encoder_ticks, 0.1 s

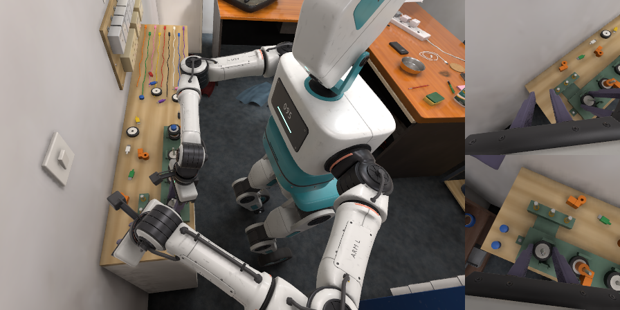R joints 86 3 -94 85 -108 82 -103, 487 62 854, 26 3 -97, 12 -99 0, 48. L joints 98 46 -94 91 92 -62 8, 604 173 970, 39 -31 -87, -62 -79 0, 37. Torso joints 327. Base. Camera 460 404 1617, -23 -53 -82, -96 26 10
3025,2085,981,3016,814,2982,871,48,3168,2573,973,3088,3092,1345,2137,37,327,0,0,2048

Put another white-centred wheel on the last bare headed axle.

3025,2085,980,3016,813,2982,872,62,3168,2573,973,3088,3092,1344,2137,37,327,0,0,2048
